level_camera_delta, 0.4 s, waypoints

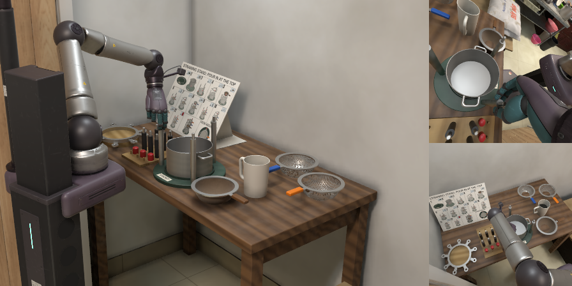R -187 761 2125, -5 97 25, 21 26 -94, 14, tips 15 32 124, 24 60 126, 6 61 126, -10 43 56, -22 41 51. Base. Camera 937, 0 36 93, 100 -1 0

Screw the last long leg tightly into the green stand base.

R500500500500500500509t500495500i500504500m500505500r500499500l501500500 B500500500
